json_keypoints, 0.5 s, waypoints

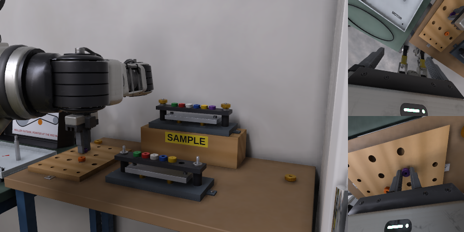R 525 -32 18, 1 0 -100, 94 -34 1, 21. L 367 168 244, 0 0 -100, 0 -100 0, 110. Base. Camera -471 -427 347, 97 9 -21, 9 -100 0
{"right": {"points": [523.9, -31.4, 137.6, 505.3, -24.7, 17.4, 543.8, -38.5, 17.7]}, "left": {"points": [367.4, 168.3, 363.9, 367.6, 103.1, 244.0, 367.4, 233.1, 243.8]}, "base": [0.0, 0.0, 0.000]}

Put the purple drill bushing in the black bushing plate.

{"right": {"points": [516.4, -43.7, 185.1, 507.6, -40.5, 65.0, 526.4, -47.3, 65.1]}}
